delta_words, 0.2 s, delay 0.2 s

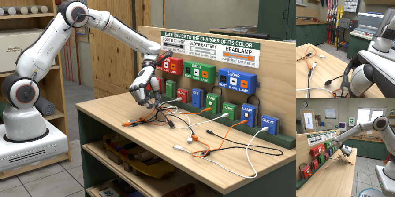R 17 487 1411, 33 90 -30, -65 -1 -76, 0, tips 24 56 155, 27 73 157, 10 64 89, -14 61 79, -31 59 72. Base. Camera 570, -1 30 95, 100 2 0

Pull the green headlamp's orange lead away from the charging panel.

R left 15 down 23 near 15 ccw 17t501507497i501493496m500500500r499500500l501500501
